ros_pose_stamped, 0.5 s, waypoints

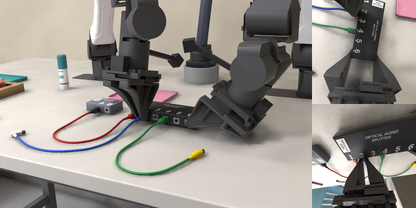R 380 20 19, 22 -2 -97, 9 100 0, 9. L 348 125 17, -6 -57 -82, -100 9 1, 60. Camera 991 379 256, -84 -45 -29, -46 89 -4
right_pose: {position: {x: 0.3796, y: 0.0198, z: 0.0187}, orientation: {x: 0.044, y: 0.993, z: -0.006, w: 0.113}}
right_gripper: {position: 0.0091}
left_pose: {position: {x: 0.3483, y: 0.1253, z: 0.0169}, orientation: {x: 0.646, y: -0.703, z: 0.199, w: 0.223}}
left_gripper: {position: 0.0597}

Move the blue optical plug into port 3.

right_pose: {position: {x: 0.3991, y: 0.0194, z: 0.0203}, orientation: {x: 0.052, y: 0.987, z: -0.007, w: 0.150}}
right_gripper: {position: 0.0000}
left_pose: {position: {x: 0.3484, y: 0.1252, z: 0.0170}, orientation: {x: 0.645, y: -0.703, z: 0.199, w: 0.224}}
left_gripper: {position: 0.0494}
